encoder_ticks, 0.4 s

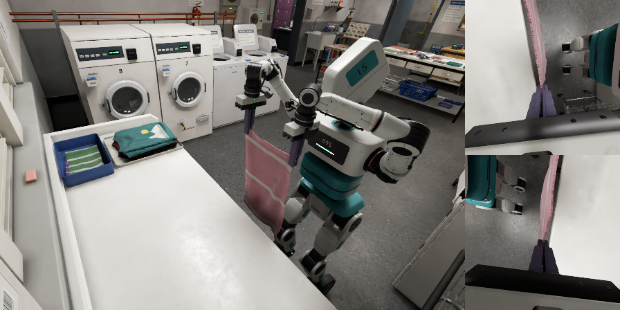R joints 151 33 -125 86 -43 100 -52, 420 -218 1210, 0 0 -100, 100 4 0, 3. L joints 139 15 -106 77 -43 100 -27, 408 53 1210, 0 -1 -100, -100 -5 0, 3. Torso joints 350. Base. Camera 1011 528 1731, -47 -68 -57, -84 53 6
3762,2428,629,3022,1554,3184,1458,3,3635,2216,846,2928,1554,3180,1739,3,350,0,0,2048

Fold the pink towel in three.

3762,2428,628,3021,1555,3186,1460,0,3635,2216,846,2928,1555,3181,1739,0,350,97,0,2048
